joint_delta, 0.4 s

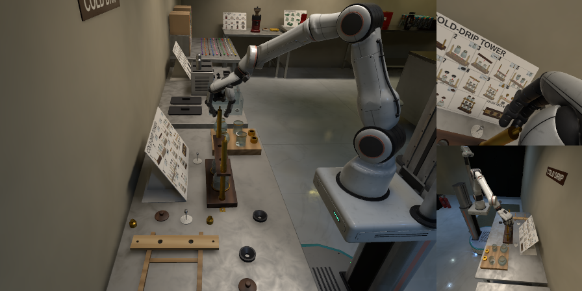R joints 51 20 100 26 38 -70, 524 -441 306, -1 -1 -100, 95 -31 0, 31, tips 22 40 177, 33 92 178, 8 93 178, -14 57 94, -31 56 84. Torso joints 553. Base. Camera 618 702 840, -7 -85 -53, -100 6 3

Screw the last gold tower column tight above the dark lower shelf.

R541601349466798105499t500500500m500501500r500500499l501500500
